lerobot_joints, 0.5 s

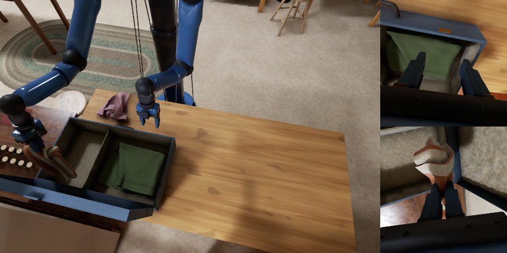R joints 4 49 63 2 -95 84, 753 -255 325, 31 1 -95, 95 3 31, 12. L joints -16 8 116 -4 -112 16, 482 115 233, 21 1 -98, -4 100 0, 61. Torso joints 776. Base. Camera 942 451 1170, -46 -14 -88, -26 96 -1
{"right_j1.pos": 4.0, "right_j2.pos": 49.1, "right_j3.pos": 63.5, "right_j4.pos": 1.9, "right_j5.pos": -94.8, "right_j6.pos": 84.4, "right_grip.pos": 13, "left_j1.pos": -16.1, "left_j2.pos": 7.6, "left_j3.pos": 116.2, "left_j4.pos": -4.4, "left_j5.pos": -112.2, "left_j6.pos": 16.4, "left_grip.pos": 64, "t1.pos": 776.0, "forward.pos": 0.0, "left.pos": 0.0, "turn_left.pos": 0.0}

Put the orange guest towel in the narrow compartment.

{"right_j1.pos": 3.8, "right_j2.pos": 50.3, "right_j3.pos": 51.6, "right_j4.pos": 2.0, "right_j5.pos": -82.1, "right_j6.pos": 84.3, "right_grip.pos": 8, "left_j1.pos": -16.2, "left_j2.pos": 7.6, "left_j3.pos": 116.3, "left_j4.pos": -4.4, "left_j5.pos": -112.2, "left_j6.pos": 16.4, "left_grip.pos": 64, "t1.pos": 776.0, "forward.pos": 0.0, "left.pos": -0.1, "turn_left.pos": 0.0}
